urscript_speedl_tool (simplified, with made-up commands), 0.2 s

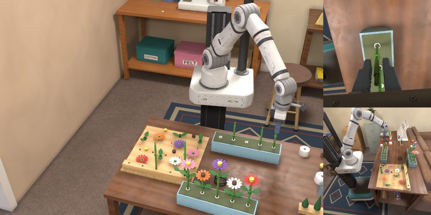R 486 1103 1358, 0 100 1, -33 1 -94, 17. Base. Camera 1279, -2 58 81, 100 3 0

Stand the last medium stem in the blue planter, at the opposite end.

speedl(in_tool([-0.001, 0.000, -0.085, 0.00, 0.00, 0.00]), a=5)
rq_move(216)
set_base([0.000, 0.000, 0.00])
